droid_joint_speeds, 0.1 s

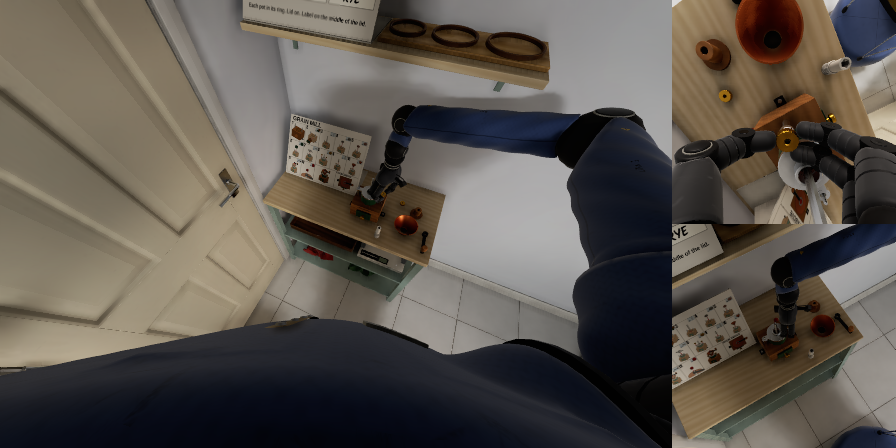R joints 79 29 -102 89 -73 -10 20, 776 -119 137, 0 1 -100, -65 76 1, 18, tips 0 -20 158, 15 23 160, -15 18 159. Torso joints 930. Base. Camera 127 3 930, 51 7 -86, 13 -99 0

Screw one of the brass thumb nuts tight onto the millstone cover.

[0.13, -0.01, -0.22, 0.08, 0.17, 0.03, -1.78, 0.87, 0.000, 0.000, 0.000, 0.000, 0.000, 0.000, 0.000, 0.000, 0.000, 0.000, 0.000, 0.000, 0.00]
